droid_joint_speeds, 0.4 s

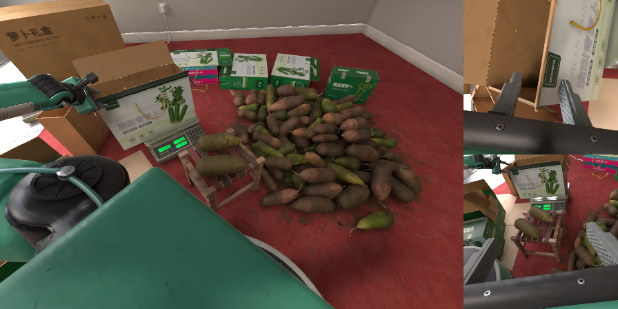R joints 69 25 -26 93 -71 88 -24, 584 -80 702, -8 92 -39, 99 5 -9, 110. L joints 75 129 -95 107 -121 26 -23, 279 832 425, 59 52 -62, -18 -67 -72, 46. Torso joints 50. Camera 108 45 839, 50 40 -77, 62 -78 0

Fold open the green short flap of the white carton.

[0.00, 0.00, 0.00, 0.00, 0.00, 0.00, 0.00, 0.00, 0.00, -0.03, -0.02, -0.04, -0.01, -0.02, 0.00, 0.58, 0.000]
